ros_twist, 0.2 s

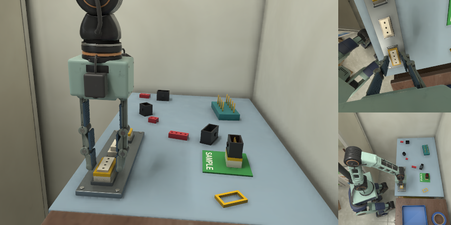R 356 -75 48, 0 0 -100, 93 -36 0, 41. Base. Camera 306 -566 301, 31 90 -32, 95 -31 4

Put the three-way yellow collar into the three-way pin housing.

twist: {linear: {x: 0.031, y: -0.018, z: 0.099}, angular: {x: -0.01, y: 0.00, z: -0.57}}
gripper: {position: 0.045}
cmd_vel: {linear: {x: 0.000, y: 0.000}, angular: {z: 0.00}}
